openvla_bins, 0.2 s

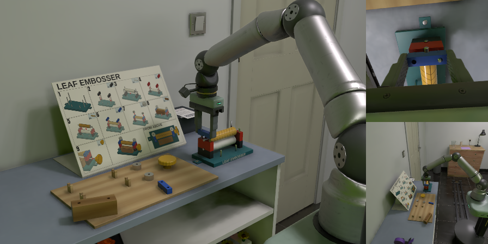R 74 31 1409, -1 95 32, -66 -25 71, 57. Base. Camera 576, 0 -95 -32

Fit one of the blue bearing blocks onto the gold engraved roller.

129 130 128 128 128 128 108 128 128 128
